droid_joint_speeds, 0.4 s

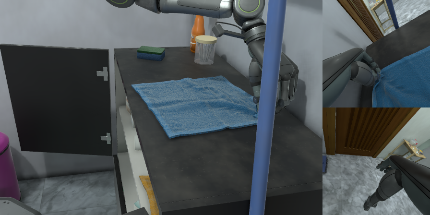R joints 20 36 83 34 -66 2, 688 -495 870, 0 0 -100, 100 0 0, 114, tips 18 -13 147, 25 124 148, 5 125 149, -15 125 145, -33 123 122. L joints 37 30 47 58 -61 -54, 776 431 829, 4 -2 -100, -81 58 -5, 0, tips 18 -52 145, 25 -69 150, 4 -64 148, -15 -63 144, -33 -65 130. Torso joints 833. Camera 856 -268 1162, -40 79 -46, 88 47 4

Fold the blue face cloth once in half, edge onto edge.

[0.00, 0.00, 0.00, 0.00, 0.00, 0.00, 0.00, 0.000, 0.000, 0.000, 0.000, 0.000, 0.000, 0.000, 0.000, 0.000, 0.000, 0.000, 0.000, 0.000, 0.000, 0.000, 0.00, 0.00, 0.00, 0.00, 0.00, 0.00, 0.83, 0.000, 0.034, 0.008, 0.000, -0.022, 0.006, 0.000, -0.013, 0.002, 0.000, -0.013, 0.000, 0.005, -0.014, 0.000, 0.000]
